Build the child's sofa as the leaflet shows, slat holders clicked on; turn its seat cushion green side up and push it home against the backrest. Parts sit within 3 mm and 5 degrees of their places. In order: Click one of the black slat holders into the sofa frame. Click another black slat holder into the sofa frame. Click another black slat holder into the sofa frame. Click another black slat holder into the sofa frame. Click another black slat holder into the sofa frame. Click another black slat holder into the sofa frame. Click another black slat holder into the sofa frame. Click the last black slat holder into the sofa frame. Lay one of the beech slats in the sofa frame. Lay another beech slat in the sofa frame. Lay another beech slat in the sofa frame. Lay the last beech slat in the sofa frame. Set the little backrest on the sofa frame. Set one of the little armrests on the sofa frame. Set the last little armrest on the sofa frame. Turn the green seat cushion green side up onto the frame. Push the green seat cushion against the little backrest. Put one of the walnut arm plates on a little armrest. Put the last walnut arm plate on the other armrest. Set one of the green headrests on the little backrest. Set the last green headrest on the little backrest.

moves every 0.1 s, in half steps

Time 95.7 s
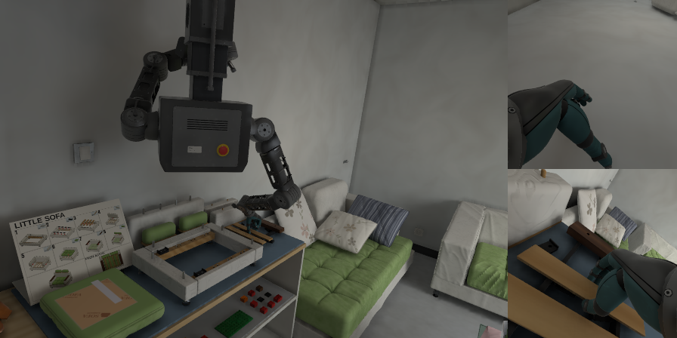C514 R517705696500600500562500578032t515524624i524570625m506570625r490540563e549619608 L447488709431555548460527412096t515512623i521394624m504394625r487393622e394492623

Rt504536486i498481494
Rt503533488i498483495m499482494r500500497
Rt503529491i498485496m500485495r500500497
Rt502526493i498487497m500487496
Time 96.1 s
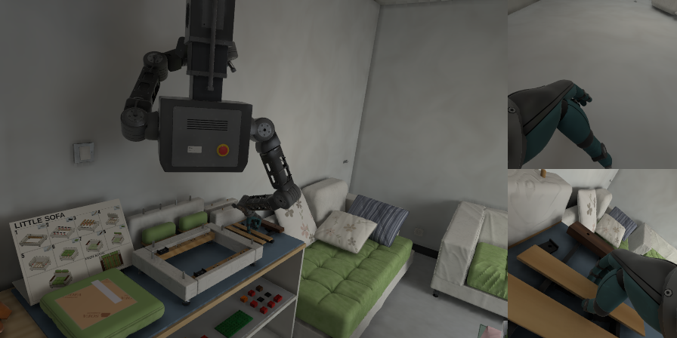C514 R517705696500600500562500578032t515523624i524570625m506570625r490540560e549619608 L447488709431555548460527412096t515512623i521394624m504394625r487393622e395492623

R500494500t502521494i498489497m500489496r500501497
R500486500t501519495i498490498m499490497
R498474498t501518496i499491498r500501498
R493464489r500501499
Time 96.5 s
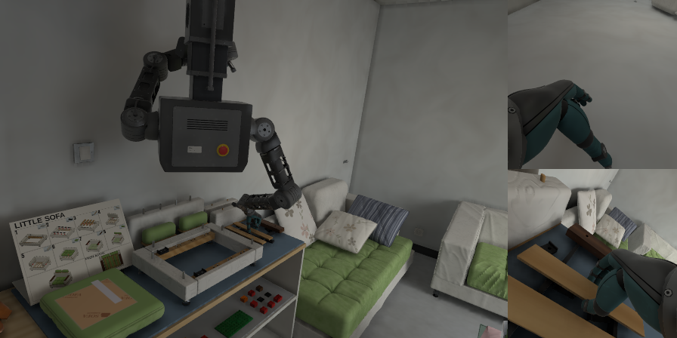C514 R516702696500600500562500578033t515522624i523570626m506570625r490541557e550618607 L447488709431555548460527412096t515512623i521394624m504394625r487393622e394492623

R482462477t502522494i499489497m500489496r500501499
R467472458r500501499
R459490449r500501499e498502476
R457508449t502524493m499488496
